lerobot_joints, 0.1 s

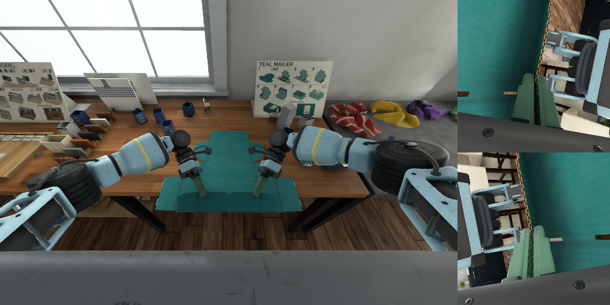R joints 95 26 -106 68 142 -86 -47, 407 -100 846, -73 46 -51, 58 0 -82, 3. L joints 82 25 -82 67 123 -96 -38, 406 93 844, -73 -44 -52, -58 0 81, 3. Torso joints 450. Base. Head 0 50. Camera 163 0 1360, 64 0 -77, 0 -100 0
{"right_j1.pos": 95.5, "right_j2.pos": 25.6, "right_j3.pos": -106.4, "right_j4.pos": 68.0, "right_j5.pos": 141.8, "right_j6.pos": -86.0, "right_j7.pos": -46.7, "right_grip.pos": 3, "left_j1.pos": 82.4, "left_j2.pos": 25.1, "left_j3.pos": -82.0, "left_j4.pos": 67.5, "left_j5.pos": 123.1, "left_j6.pos": -95.6, "left_j7.pos": -37.8, "left_grip.pos": 3, "t1.pos": 450.2, "forward.pos": 0.0, "left.pos": 0.0, "turn_left.pos": 0.0, "pan.pos": 0.0, "tilt.pos": 50.0}

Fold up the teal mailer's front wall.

{"right_j1.pos": 94.1, "right_j2.pos": 23.5, "right_j3.pos": -106.7, "right_j4.pos": 63.6, "right_j5.pos": 142.7, "right_j6.pos": -89.5, "right_j7.pos": -47.0, "right_grip.pos": 0, "left_j1.pos": 81.9, "left_j2.pos": 23.2, "left_j3.pos": -82.2, "left_j4.pos": 63.2, "left_j5.pos": 124.3, "left_j6.pos": -98.2, "left_j7.pos": -38.2, "left_grip.pos": 0, "t1.pos": 450.6, "forward.pos": 0.2, "left.pos": -0.1, "turn_left.pos": 0.0, "pan.pos": 0.0, "tilt.pos": 50.0}
